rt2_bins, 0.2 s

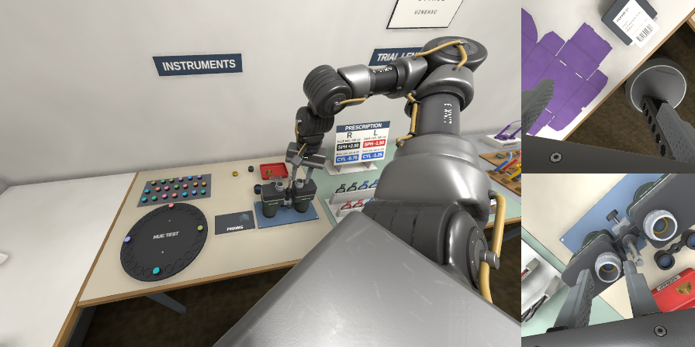R 348 -412 1048, 0 0 -100, 84 55 0, 33. L 372 529 1269, 0 0 -100, 0 -100 0, 110. Base. Head -39 44. Camera 114 -51 1464, 56 -45 -70, -63 -78 0

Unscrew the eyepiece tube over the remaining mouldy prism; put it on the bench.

0 128 128 126 128 128 38 179 128 128 128 128 128 128 0 128 128 128 128 128
